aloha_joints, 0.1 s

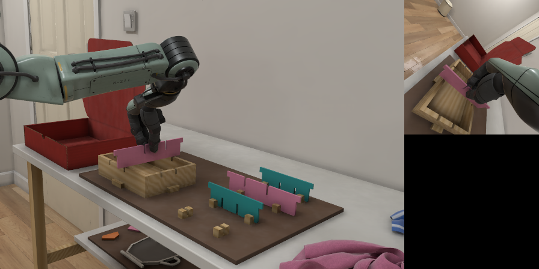R joints 35 -2 102 45 -95 -105, 466 -89 101, 29 0 -96, 33 94 10, 0, tips 19 48 149, 31 65 150, 9 66 150, -13 52 67. Torso joints 791. Camera -360 -644 375, 87 44 -24, 46 -89 3
[0.617, -0.042, 1.773, 0.789, -1.658, -1.826, 0.00, 0.019, 0.048, 0.149, 0.031, 0.065, 0.150, 0.009, 0.066, 0.150, -0.013, 0.052, 0.067, 0.791]

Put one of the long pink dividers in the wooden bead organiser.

[0.617, -0.042, 1.761, 0.787, -1.650, -1.834, 0.00, 0.021, 0.068, 0.141, 0.029, 0.056, 0.147, 0.008, 0.057, 0.146, -0.013, 0.052, 0.067, 0.791]
